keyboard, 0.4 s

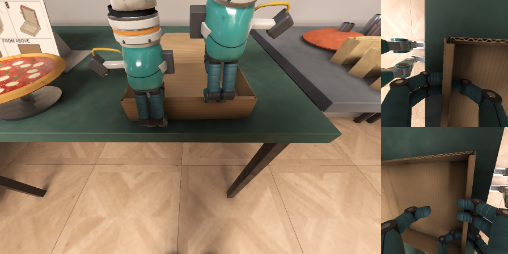R 42 153 249, -3 95 33, 6 33 -94, 42, tips 0 -32 129, 12 28 129, -12 28 129. L -67 208 205, 1 100 -1, -3 1 100, 4, tips 0 12 129, 12 -9 129, -12 -9 129. Base. Head 0 50. Camera 217, 0 76 64, 100 0 0

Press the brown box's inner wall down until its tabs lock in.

R> a1 r36 s1 e1 z7 index 0 1 1 middle 0 3 1 L> a1 s7 e1 x4
